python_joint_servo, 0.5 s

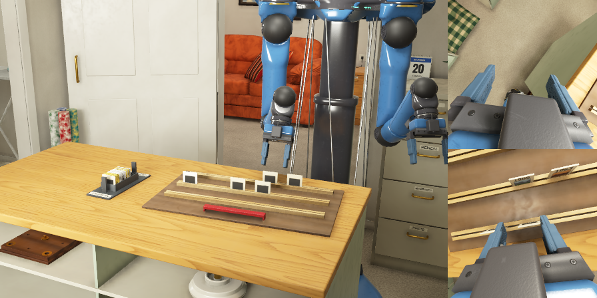R joints -20 -7 133 -10 -102 17, 433 -128 90, 44 -2 -90, -3 -100 1, 62. L joints 21 -5 142 0 -109 0, 411 344 147, 44 17 -88, 36 -93 0, 94. Torso joints 698. Base. Camera 1997 205 629, -91 -30 -30, -31 95 1
right.servo_j([-0.344, -0.117, 2.323, -0.167, -1.780, 0.298])
right.gripper.move(0.062)
left.servo_j([0.371, -0.081, 2.486, 0.003, -1.909, -0.004])
left.gripper.move(0.094)
torso.move(0.698)
base.move(0.000, 0.000, 0.000)

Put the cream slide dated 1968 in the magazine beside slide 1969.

right.servo_j([-0.574, -0.076, 2.269, -0.250, -1.805, 0.486])
left.servo_j([0.370, -0.081, 2.487, 0.003, -1.909, -0.003])
